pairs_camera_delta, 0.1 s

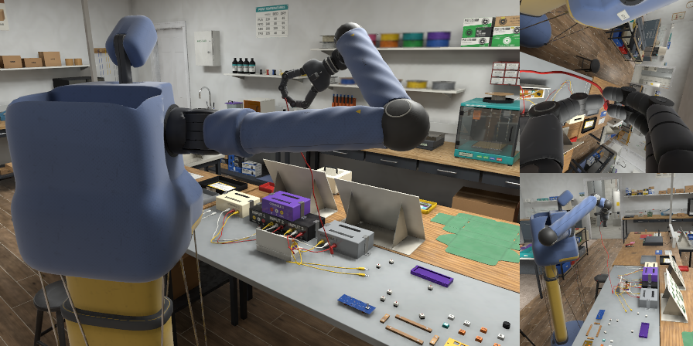R 87 -268 1431, -78 46 42, -53 -84 -6, 1, tips 0 -15 159, 15 4 160, -15 12 160. Base. Camera 890, -1 -95 -30

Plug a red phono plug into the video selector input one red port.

position x=-41 y=-6 z=+27 rotation rx=+0.0 ry=+0.2 rz=-0.4 grip=-1 thumb thumb_x=+0 thumb_y=+4 thumb_z=-2 index index_x=+0 index_y=-2 index_z=-1 middle middle_x=+0 middle_y=-3 middle_z=-2 | base forward=+0 left=+0 turn_left=+0.0
